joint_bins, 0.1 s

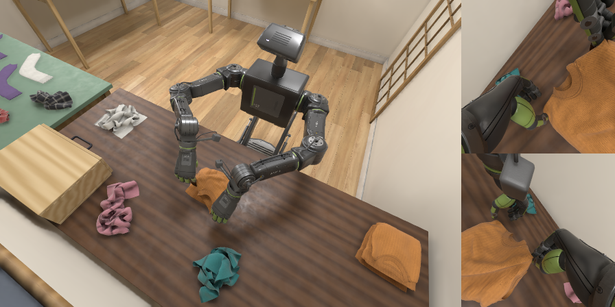R joints 94 26 -73 74 74 -75 23, 624 -89 144, 0 0 -100, 91 42 0, 0, tips 15 41 124, 22 51 126, 5 42 123, -13 47 121, -27 49 109. L joints 100 14 -96 54 89 -68 26, 651 67 83, -17 4 -99, -95 27 17, 41, tips 15 -19 124, 21 -74 125, 4 -75 126, -12 -75 122, -28 -77 109. Torso joints 244. Base. Camera 898 191 886, -51 -23 -83, -48 88 5

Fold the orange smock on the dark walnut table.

127 129 128 129 128 129 128 1 128 128 128 128 128 128 128 128 128 128 128 128 128 128 128 128 126 127 126 128 126 131 112 128 131 128 128 125 128 128 125 128 128 125 128 128 125 128 128 128 128 128
